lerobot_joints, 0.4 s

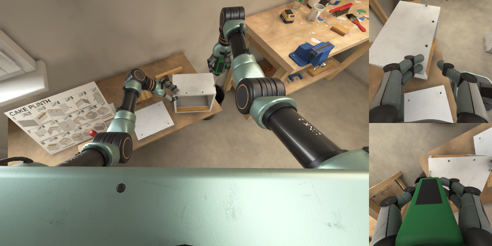R joints 57 -8 41 -5 -98 -89, 661 -160 335, 0 -1 -100, -8 100 -1, 35, tips 0 -27 145, 12 25 146, -12 25 146. L joints 27 -3 59 44 -76 7, 592 49 223, 18 -70 -69, -97 -24 -2, 27, tips 0 22 146, 12 -21 146, -12 -23 148. Torso joints 914. Base. Camera 102 2 895, 43 0 -90, 1 -100 0
{"right_j1.pos": 56.6, "right_j2.pos": -7.8, "right_j3.pos": 40.6, "right_j4.pos": -4.9, "right_j5.pos": -97.6, "right_j6.pos": -88.8, "right_grip.pos": 28, "right_thumb_x.pos": 0.0, "right_thumb_y.pos": -26.7, "right_thumb_z.pos": 144.8, "right_index_x.pos": 11.5, "right_index_y.pos": 25.0, "right_index_z.pos": 146.0, "right_middle_x.pos": -11.5, "right_middle_y.pos": 25.5, "right_middle_z.pos": 145.8, "left_j1.pos": 27.0, "left_j2.pos": -2.7, "left_j3.pos": 59.1, "left_j4.pos": 43.7, "left_j5.pos": -75.9, "left_j6.pos": 7.1, "left_grip.pos": 21, "left_thumb_x.pos": 0.0, "left_thumb_y.pos": 21.8, "left_thumb_z.pos": 145.7, "left_index_x.pos": 11.5, "left_index_y.pos": -20.6, "left_index_z.pos": 146.5, "left_middle_x.pos": -11.5, "left_middle_y.pos": -23.3, "left_middle_z.pos": 147.6, "t1.pos": 914.5, "forward.pos": 0.0, "left.pos": 0.0, "turn_left.pos": 0.0}

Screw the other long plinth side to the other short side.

{"right_j1.pos": 57.6, "right_j2.pos": -7.3, "right_j3.pos": 34.6, "right_j4.pos": -3.7, "right_j5.pos": -93.5, "right_j6.pos": -88.2, "right_grip.pos": 16, "right_thumb_x.pos": 0.0, "right_thumb_y.pos": 16.2, "right_thumb_z.pos": 119.9, "right_index_x.pos": 11.5, "right_index_y.pos": -9.5, "right_index_z.pos": 130.3, "right_middle_x.pos": -11.5, "right_middle_y.pos": -8.7, "right_middle_z.pos": 131.7, "left_j1.pos": 28.5, "left_j2.pos": -2.8, "left_j3.pos": 55.1, "left_j4.pos": 43.6, "left_j5.pos": -74.9, "left_j6.pos": 6.4, "left_grip.pos": 25, "left_thumb_x.pos": 0.0, "left_thumb_y.pos": 22.0, "left_thumb_z.pos": 145.8, "left_index_x.pos": 11.5, "left_index_y.pos": -21.5, "left_index_z.pos": 147.2, "left_middle_x.pos": -11.5, "left_middle_y.pos": -32.6, "left_middle_z.pos": 149.6, "t1.pos": 912.5, "forward.pos": 0.1, "left.pos": 0.0, "turn_left.pos": 0.0}
